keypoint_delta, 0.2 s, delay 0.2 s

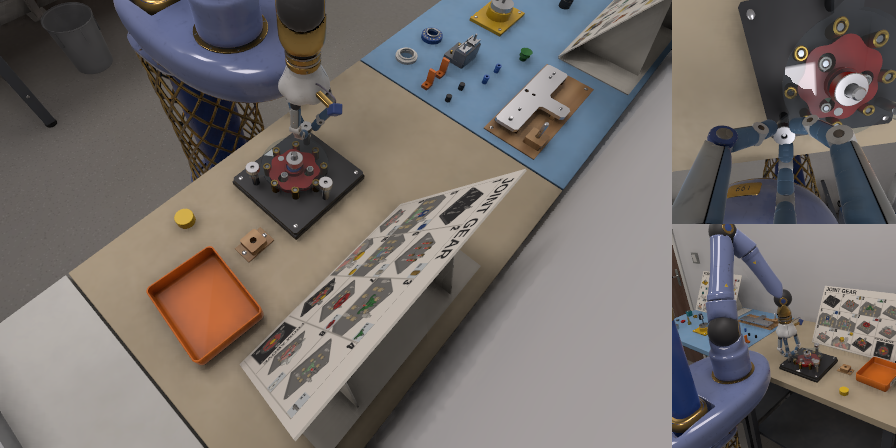R -43 593 543, -1 100 -1, -99 -1 -14, 18, tips 0 -17 145, 16 6 145, -14 11 145. Base. Camera 1517, 3 88 47, 100 -3 0

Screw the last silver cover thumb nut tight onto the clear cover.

R499499501495499502505499498t500499500i501500500m500500501 B500500500
